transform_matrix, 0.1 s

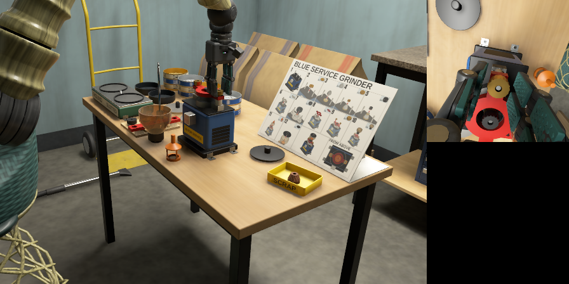R 732 -156 221, -1 0 -100, -97 26 1, 38. Base. Camera -152 -1059 611, 63 66 -41, 73 -68 2
matrix: -0.256 -0.967 -0.006 0.732 -0.967 0.256 0.002 -0.156 -0.001 0.006 -1.000 0.221; gripper: 0.038
base: 0.000 0.000 0.000

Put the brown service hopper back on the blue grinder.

matrix: -0.199 -0.980 -0.005 0.726 -0.980 0.199 0.002 -0.149 -0.001 0.006 -1.000 0.242
